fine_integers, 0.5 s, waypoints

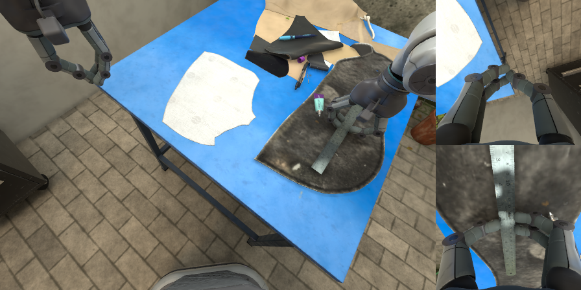R 554 -378 10, 0 0 -100, 73 68 0, 19, tips 0 -20 130, 12 16 131, -12 16 131. L 610 171 153, -1 1 -100, -38 93 1, 0, tips 0 4 144, 12 -6 146, -12 -4 146. Camera 323 -11 410, 45 -9 -89, -10 -99 5
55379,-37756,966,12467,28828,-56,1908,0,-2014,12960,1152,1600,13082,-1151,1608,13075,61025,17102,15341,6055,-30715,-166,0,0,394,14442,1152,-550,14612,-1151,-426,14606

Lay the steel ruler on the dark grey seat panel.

55455,-37696,534,12468,28812,-67,433,0,-1154,12519,1151,896,12762,-1152,913,12752,60999,17095,15365,6049,-30722,-168,26,0,284,14391,1151,-547,14558,-1152,-282,14518
